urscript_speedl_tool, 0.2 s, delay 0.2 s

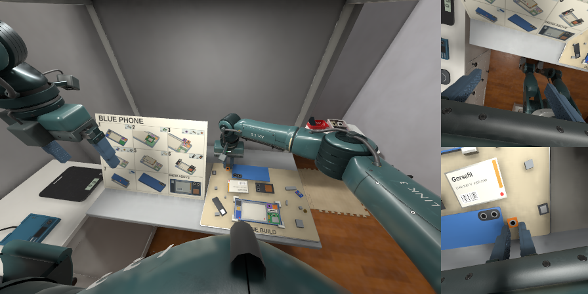R 32 486 408, 0 100 0, -100 0 7, 15. L -289 236 216, 1 100 0, 99 -1 -12, 110. Base. Camera 542, 0 68 73, 100 0 0

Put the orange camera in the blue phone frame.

speedl(in_tool([0.181, -0.118, -0.023, 0.00, 0.00, -1.45]), a=5) # right
rq_move(225) # right
speedl(in_tool([0.000, 0.000, 0.000, 0.00, 0.00, 0.00]), a=5) # left
rq_move(0) # left
set_base([0.000, 0.000, 0.00])
